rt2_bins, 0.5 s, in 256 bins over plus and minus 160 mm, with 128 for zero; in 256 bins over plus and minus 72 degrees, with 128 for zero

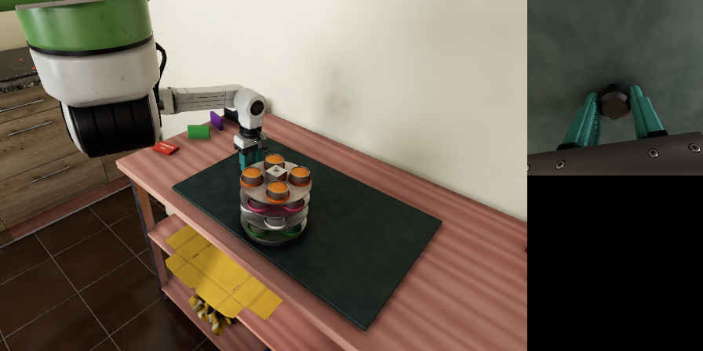R 802 216 42, 0 0 -100, -99 15 0, 38. Base. Camera 165 -450 684, 58 55 -59, 70 -71 2

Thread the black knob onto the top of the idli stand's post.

0 127 127 142 128 128 128 188 128 128 128
